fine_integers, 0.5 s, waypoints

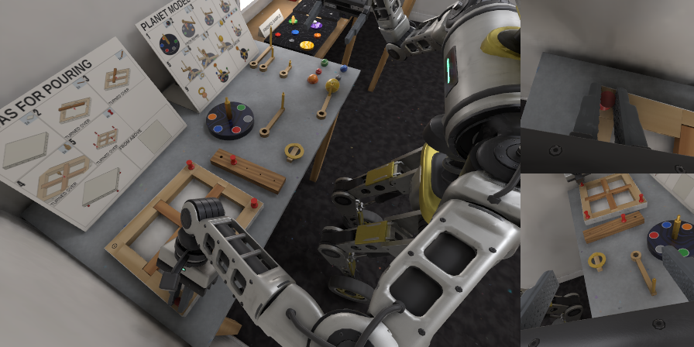R 361 -192 263, 26 85 -46, 95 -30 -1, 110. L 466 503 48, 11 65 -75, 99 -15 1, 15. Base. Camera 279 489 604, 22 -50 -84, -93 -36 -2
36076,-19199,26265,-18182,-13295,-11051,11000,46556,50303,4808,-19511,-16932,-7441,1462,0,0,0

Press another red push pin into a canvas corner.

36244,-19046,26255,-18203,-13296,-11017,11000,46568,50352,5372,-19704,-16942,-7171,0,1,-13,-2
